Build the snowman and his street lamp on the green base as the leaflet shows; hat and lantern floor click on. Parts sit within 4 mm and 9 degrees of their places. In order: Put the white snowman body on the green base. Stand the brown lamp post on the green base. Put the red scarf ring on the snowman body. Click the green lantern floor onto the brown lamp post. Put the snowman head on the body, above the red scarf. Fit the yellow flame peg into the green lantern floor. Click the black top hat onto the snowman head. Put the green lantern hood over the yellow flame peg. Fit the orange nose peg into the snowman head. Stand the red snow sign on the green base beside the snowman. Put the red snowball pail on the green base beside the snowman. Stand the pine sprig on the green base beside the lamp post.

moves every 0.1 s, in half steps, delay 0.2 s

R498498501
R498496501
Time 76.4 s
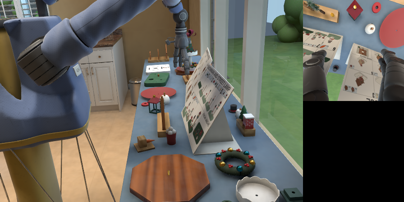C520 R535583600500600501484499599152t500408677i515590678m485590678e523469493

R497490503e501496502
R496482501e503486503
R496474501e503478503
R498468501e504474502
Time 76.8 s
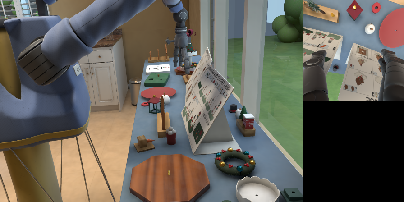C520 R536581600500600501484499599152t500408677i515590678m485590678e523469493

R498460501e503466503
R498454501e501460502
R497448503e500458500
R497446503e500458500
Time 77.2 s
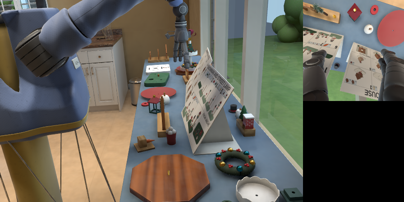C520 R536574600500600501484499599152t500408677i515590678m485590678e523461493

R496450501e501460502
R497456500e501462502
R498458501e501464502
R497460503e503466503
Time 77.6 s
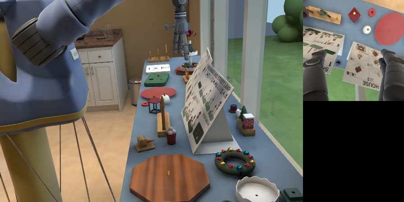C520 R535564600500600501484499599152t500408677i515590678m485590678e523451493

R497456503e503464503
R497458503e503464503
R498456501e501462502
R498460501e501464502
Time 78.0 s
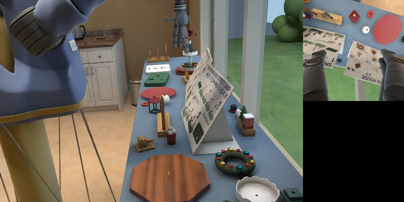C520 R535554600500600501484499599152t500408677i515590678m485590678e523443493

R497460503e503466503
R497460503e503466503
R497460503e503466503
R496458501e501464502
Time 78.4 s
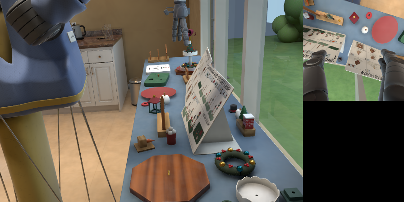C520 R536545600500600501484499599152t500408677i515590678m485590678e523434493

R496458501e501464502
R498460501e504466502
R498458501e504464502
R497456503e503462503
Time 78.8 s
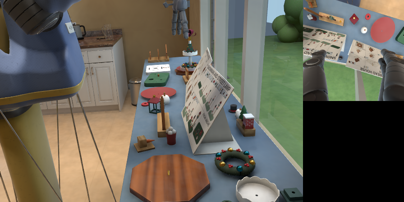C520 R535536600500600501484499599152t500408677i515590678m485590678e523425493

R497456503e501462502
R497456503e501462502
R496458501e503464503
R496458501e503464503
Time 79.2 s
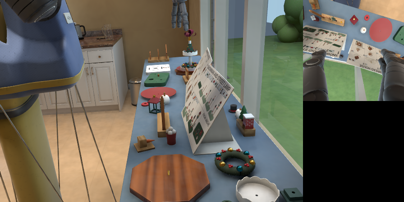C520 R536528600500600501484499599152t500408677i515590678m485590678e523416493

R497456503e501464502
R497460503e503466503
R497460503e503466503
R497460503e503466503
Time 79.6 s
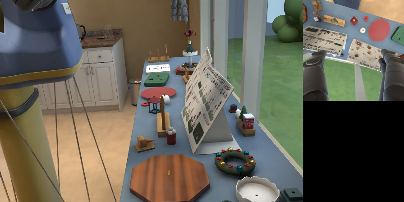C520 R536518600500600501484499599152t500408677i515590678m485590678e523407493

R497460503e501466502
R496464501e504468502
R496468501e505468503
R498476501e505476503
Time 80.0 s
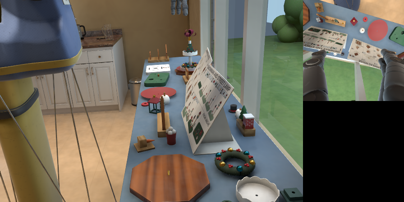C520 R536510600500600501484499599152t500408677i515590678m485590678e523398493

R497486503e504490502
R497494503
hold
hold
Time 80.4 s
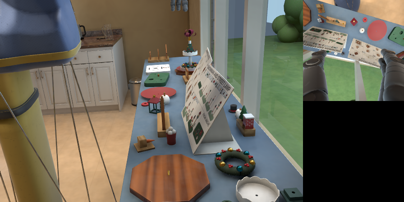C520 R535506600500600501484499599152t500408677i515590678m485590678e523392493

hold
R490520506500496500500t500508500i500492500m500492500
R484546512500490500500t500512500i500488500m500488500
R480568517499484498500t500511500i500489500m500489500
R477580520500480500500t500509499i500490499m500490499e516542531
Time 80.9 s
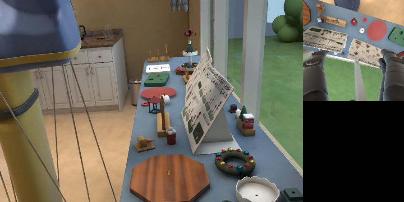C520 R535508600500600501483499599152t500410677i515589678m485589678e524393493

R474586519500478500500t500507499i500489499m500489499e516544531
R476584518500476500500t500506500i500489500m500489500e516546531
R474586519500474500500t500506500i500488500m500488500e516550534
R476586518502474499500t500507500i500488500m500488500e514550535
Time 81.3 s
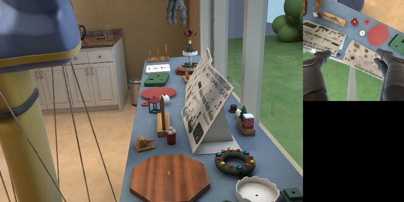C520 R532523603500600500471500596130t500422677i515575678m485575678e527402500

R476586518502472499500t500508500i500488500m500488500e511550538
R477586520500470500500t500508500i500489500m500489500e510552539
R476586521500470500500t500508500i500495500m500495500e508554540
R477586520502470499500t500509500i500496500m500496500e507552539
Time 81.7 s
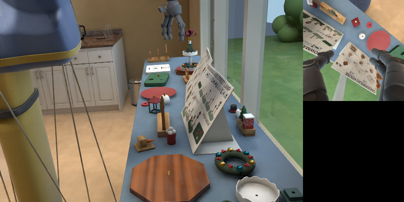C520 R526545607500600500450500587105t500432677i515559678m485559678e530412508

R477586520502470499500t500509500e504552541
R476584518500472500500t500501500i500496500m500496500e503554540
R476586518500472500500t500513500i500487499m500487499e500554543
R477586520502472499500t500503500i500499500m500499500e498554541
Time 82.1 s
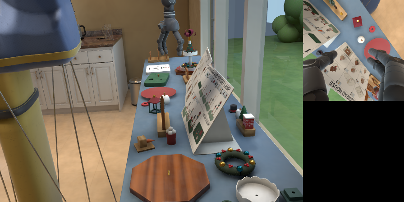C520 R522565612500600500432500573088t500442677i515553678m485553678e531423518

R474588519502472499500t500501500e497556542
R475586517502474499500t500498500i500506501m500506501e497562539
R475586517500474500500e507594523
R475584517502476499500i500502500m500502500e511612509
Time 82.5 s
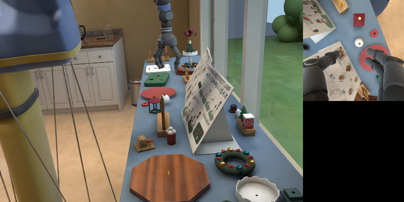C520 R517584616500600500418500557078t500448677i515548678m485548678e530435528

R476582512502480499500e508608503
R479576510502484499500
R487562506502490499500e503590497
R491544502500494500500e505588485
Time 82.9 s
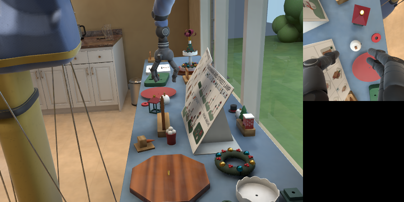C520 R512604619500600500409500541082t500447677i515551678m485551678e531456532

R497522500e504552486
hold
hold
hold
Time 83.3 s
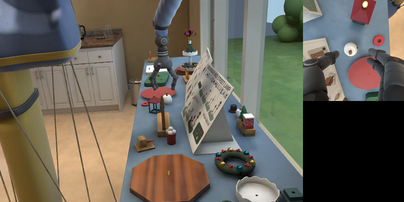C520 R510614620499600500407500536083t500447677i515552678m485552678e532471530

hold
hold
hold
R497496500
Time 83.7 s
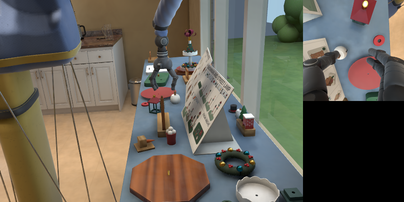C520 R510614620500600500407500536083t500447677i515552678m485552678e532471530

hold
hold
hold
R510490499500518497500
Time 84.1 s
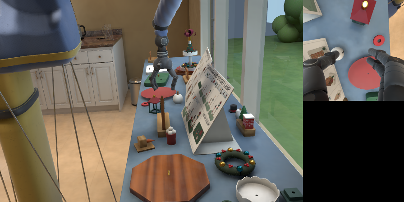C520 R510614620500600500407500536083t500447677i515552678m485552678e532471530

R521482497500536497500
R531480497500548500500
R534484497500556500500
R534486500500560500500
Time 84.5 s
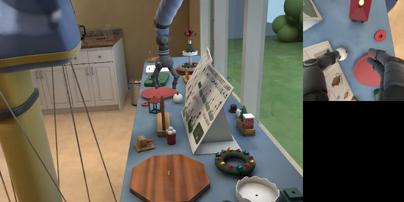C520 R514612620501600500414501552083t500447677i515552678m485552678e532471528

R533488501500562500500e504518486
R531494502499562498500
R531500505500560497500
R531508505502560499500
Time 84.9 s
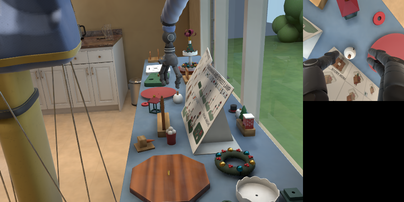C520 R522609619500600500447500585083t500447677i515552678m485552678e534475523

R531514505500556500500
R522518505499542498500
R513518502500530497500
R503510503502516499500
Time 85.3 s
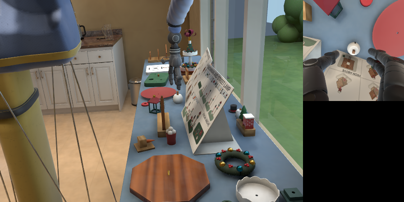C520 R529612620500600500488500599083t500447677i515552678m485552678e534482521

R498502501
hold
hold
R497522500t500504500i500496500m500496500e495512510
R497548500t500505500i500495500m500495500e490528516
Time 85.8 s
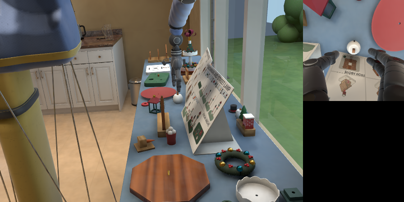C520 R530614621500600500498500600083t500447677i515552678m485552678e533486521

R497564503i500495500m500495500
R498564501t500505500i500495500m500495500
R497554500t500505500i500495500m500495500
R497540500t500505500i500495500m500495500
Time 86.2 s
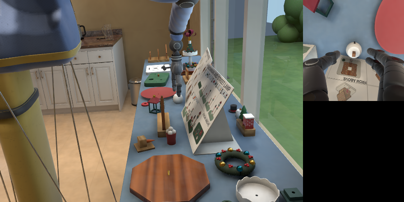C520 R530624621500600500498500600075t500451677i515548678m485548678e532491523

R497520500t500505500i500495500m500495500
Rt500505500i500495500m500495500
Rt500505500i500495500m500495500
Rt500506500i500495500m500495500
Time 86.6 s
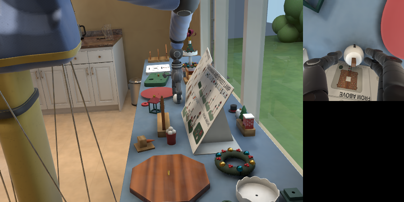C520 R530633621500600500498500600064t500456677i515542678m485542678e530498524

R498498501t500506500i500495500m500495500
Rt500506500i500495500m500495500
Rt500502500i500499500m500499500
Rt500507498i500495499m500495499
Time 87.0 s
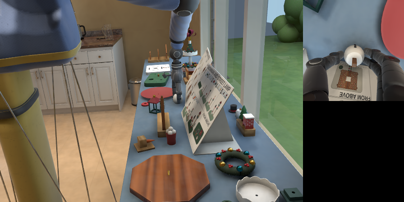C520 R530633620500600500498500600054t500461677i515538678m485538678e530498524

Rt500513497i500491498m500491498
Rt500516495i500488497m500488497
R499494498i500488497m500488497
R500474497499502498500t500516496i500487497m500487497
R502452493499504498500e510470494
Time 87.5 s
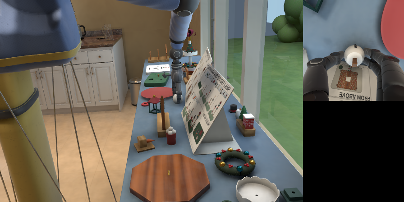C520 R530633621500600500498500600051t500464677i515537678m485537678e530498524

R511436480500510500500e519462473
R521428463500518500500e525460455
R529422451498522501500
R530424446498524501500
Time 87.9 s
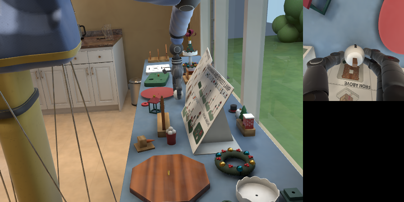C520 R531624618501600500502500600050t500464676i515536678m485536678e532492520

R527428445500522500500
R521434448500520500500e519464439
R516446457498514501500e514450461
R512464471498508501500e510446487
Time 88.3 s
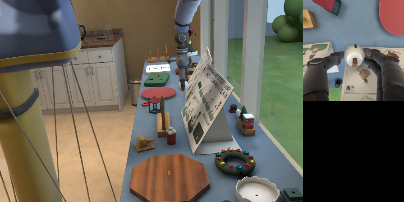C520 R538608607501600500519499598050t500464676i515536678m485536678e538483506

R505480488498504501500e504466499
hold
hold
hold
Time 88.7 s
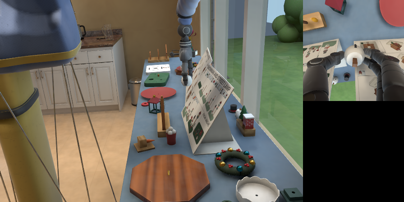C520 R541600600501600500526500596050t500464676i515536678m485536678e541473500

R497498500
B500505503
B500514508
B500525513
